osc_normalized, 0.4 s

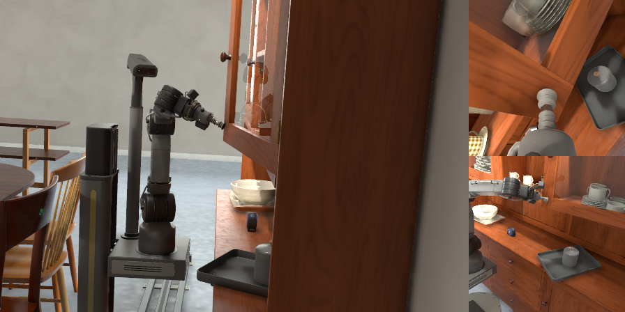R 288 -414 1249, 88 -32 -34, -46 -71 -54, 40. Base. Camera 274 -2138 1420, 3 99 -15, 100 -2 6

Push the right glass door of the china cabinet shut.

[0.393, 0.067, 0.001, 0.000, 0.000, 0.000, -1.00, 0.000, 0.000, 0.000]
